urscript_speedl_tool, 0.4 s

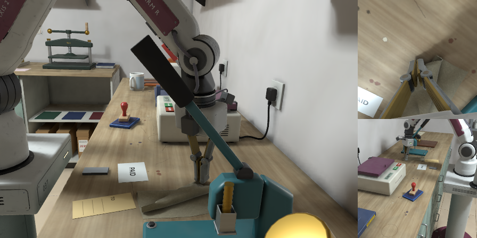R 66 320 598, 9 99 11, 80 0 -60, 1. Camera 345, 1 30 95, 100 -4 0

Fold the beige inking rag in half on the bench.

speedl(in_tool([-0.017, 0.098, -0.088, -0.09, 0.00, 0.64]), a=5)
rq_move(255)
